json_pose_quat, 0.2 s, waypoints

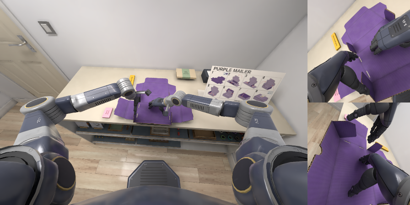R 494 -23 14, 2 3 -100, 47 88 4, 96, tips 15 -13 123, 21 107 124, 4 107 125, -13 108 121, -28 105 102. L 483 110 87, -27 3 -96, -96 7 28, 96, tips 15 15 122, 21 -108 123, 4 -109 124, -12 -110 120, -28 -105 102. Base. Head 0 54. Camera 100 -1 654, 59 0 -81, 0 -100 0
{"right": {"position": [0.494, -0.023, 0.014], "rotation": [0.008, 0.244, 0.970, 0.017], "gripper": 0.096, "thumb": [0.015, -0.013, 0.123], "index": [0.021, 0.107, 0.124], "middle": [0.004, 0.107, 0.125], "ring": [-0.013, 0.108, 0.121], "little": [-0.028, 0.105, 0.102]}, "left": {"position": [0.483, 0.110, 0.087], "rotation": [0.093, 0.675, -0.724, -0.104], "gripper": 0.096, "thumb": [0.015, 0.015, 0.122], "index": [0.021, -0.108, 0.123], "middle": [0.004, -0.109, 0.124], "ring": [-0.012, -0.110, 0.120], "little": [-0.028, -0.105, 0.102]}, "base": [0.000, 0.000, 0.000], "head": [0.000, 0.941]}

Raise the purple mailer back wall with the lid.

{"right": {"position": [0.492, -0.026, -0.005], "rotation": [-0.002, 0.243, 0.970, 0.001], "gripper": 0.090, "thumb": [0.016, -0.005, 0.125], "index": [0.021, 0.107, 0.123], "middle": [0.002, 0.113, 0.125]}, "left": {"position": [0.485, 0.110, 0.086], "rotation": [0.094, 0.675, -0.725, -0.104], "thumb": [0.016, 0.015, 0.121], "index": [0.021, -0.109, 0.122], "middle": [0.004, -0.108, 0.124], "little": [-0.028, -0.107, 0.100]}, "head": [0.001, 0.939]}
